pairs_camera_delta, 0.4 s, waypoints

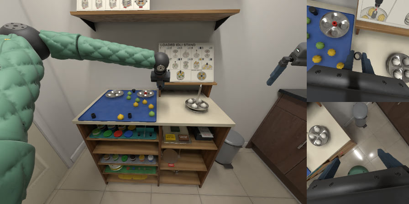R 469 -59 338, 16 67 72, 88 23 -41, 110. L 49 -107 689, 7 43 90, 99 6 -11, 22. Base. Camera 397, 0 -87 -49

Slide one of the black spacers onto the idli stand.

R: position x=+0 y=+0 z=+0 rotation rx=+0.0 ry=+0.0 rz=-0.1 | L: position x=+140 y=-25 z=-38 rotation rx=+0.0 ry=+0.2 rz=-0.1 grip=-21 | base forward=+0 left=+0 turn_left=+0.0
